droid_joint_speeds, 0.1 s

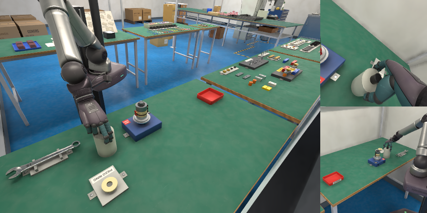R joints 82 35 38 102 -4 17 -29, 433 -377 94, 0 0 -100, 92 -38 0, 68, tips 16 5 125, 24 89 126, 7 88 125, -10 43 56, -22 42 51. Torso joints 612. Base. Camera 810 -679 542, -35 74 -58, 89 46 4

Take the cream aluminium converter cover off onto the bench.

[0.00, 0.00, 0.00, 0.00, 0.00, 0.00, 0.00, 0.26, -0.001, -0.025, -0.001, 0.007, 0.023, 0.000, -0.002, 0.022, 0.000, 0.000, 0.000, 0.000, 0.000, 0.000, 0.000, 0.000, 0.000, 0.000, 0.00]
